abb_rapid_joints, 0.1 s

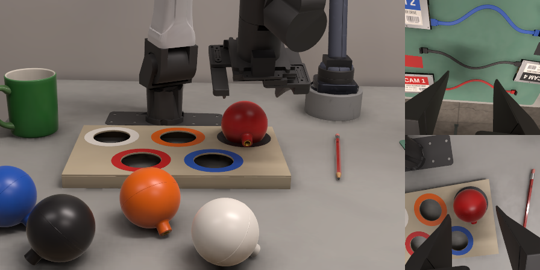R joints 31 6 110 80 81 25, 200 -164 98, -32 0 -95, -7 100 2, 75. L joints 2 27 72 83 92 -2, 399 295 120, -3 3 -100, 8 100 3, 75. Camera 1077 -225 354, -94 -1 -35, -2 100 2
T_ROB_R: MoveAbsJ [30.6,5.8,109.6,80.5,80.7,25.0], vmax, fine, tool0;
T_ROB_R: g_MoveTo 75.0;
T_ROB_L: MoveAbsJ [2.0,26.7,72.2,82.8,91.7,-2.3], vmax, fine, tool0;
T_ROB_L: g_MoveTo 75.0;

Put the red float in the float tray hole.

T_ROB_R: MoveAbsJ [30.6,6.9,110.2,80.1,80.5,25.0], vmax, fine, tool0;
